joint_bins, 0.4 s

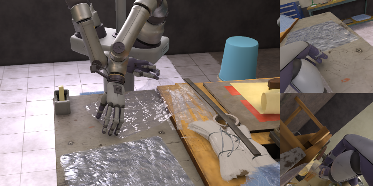R joints -32 78 94 112 62 86, 347 331 56, 49 87 9, -83 50 -25, 0, tips 17 43 138, 23 57 139, 5 57 139, -11 27 71. L joints 5 55 73 89 -21 -64, 717 269 19, 32 -24 -91, -74 -67 -9, 106, tips 16 11 135, 28 -115 137, 5 -116 138, -17 -114 134. Camera 1826 848 804, -82 -33 -47, -38 93 2

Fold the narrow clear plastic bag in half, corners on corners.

135 138 131 154 168 179 0 128 128 128 128 128 128 128 128 128 128 128 128 128 128 128 128 128 128 255 129 128 128 128 128 128 128 128 128 128 127 128
